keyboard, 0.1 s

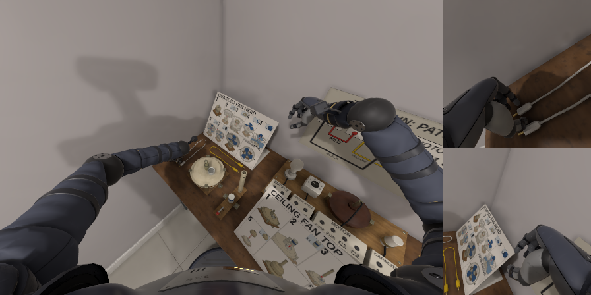R 251 340 411, -26 92 30, 0 -31 95, 14, tips 15 26 124, 15 67 125, 6 44 74, -10 40 66, -22 39 59. L -264 719 503, -3 100 -3, 81 0 -59, 14, tips 15 -26 124, 15 -67 126, 7 -43 74, -10 -41 66, -22 -39 59. Base. Head 0 50. Camera 735, 0 76 64, 100 0 0

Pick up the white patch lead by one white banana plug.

R> x1 L> d1 f1 s1
